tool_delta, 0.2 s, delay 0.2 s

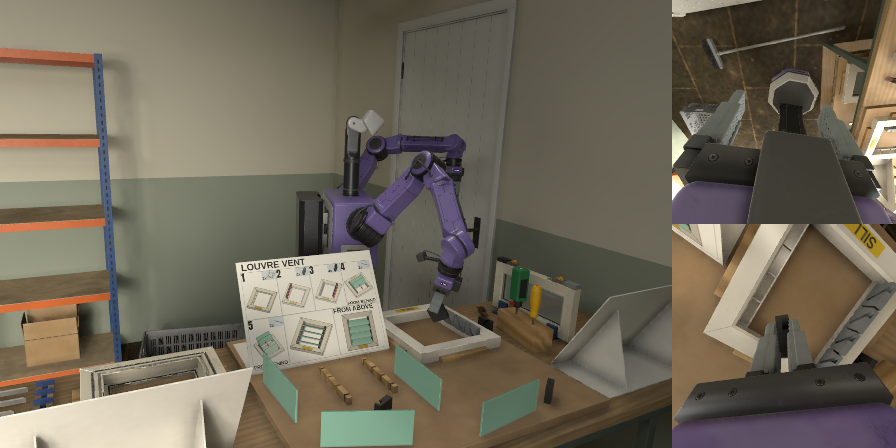R 312 558 1423, -19 95 25, 34 -17 92, 15. L 509 337 2184, 0 100 0, 14 0 -99, 94. Base. Camera 708, 1 22 98, 100 -3 0

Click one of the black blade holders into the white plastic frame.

R607543537477534566485 L500500500500500500500 B500500500
